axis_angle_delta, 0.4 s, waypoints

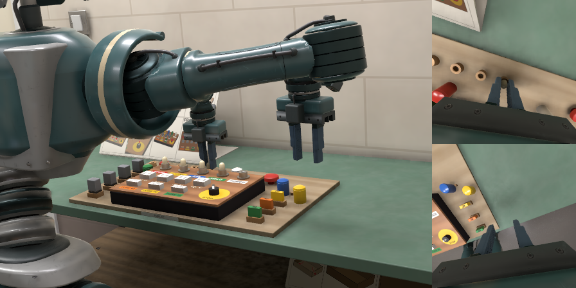R 384 -350 162, -1 -1 -100, -17 -99 1, 40. L 610 61 37, 5 0 -100, 9 -100 0, 14. Base. Camera -730 -902 530, 79 55 -26, 55 -83 -9

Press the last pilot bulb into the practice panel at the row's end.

left position: -0.1 0.1 0.2; rotation: 0.55 0.72 -0.42 0.2; gripper: 1.0
base: 0.0 0.0 0.0
